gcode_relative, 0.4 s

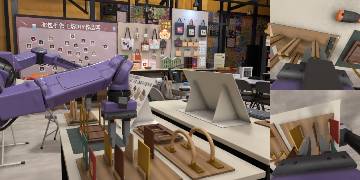R 397 -493 122, 0 0 -100, -99 11 0, 30. L 513 248 71, 0 0 -100, -11 -99 0, 27. Base. Camera 143 -1082 363, 46 88 -14, 89 -46 0

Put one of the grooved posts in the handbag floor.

T2 G91 G1 X-0.3 Y-3.6 Z16.5 A0.0 B0.0 C0.0 S17.1
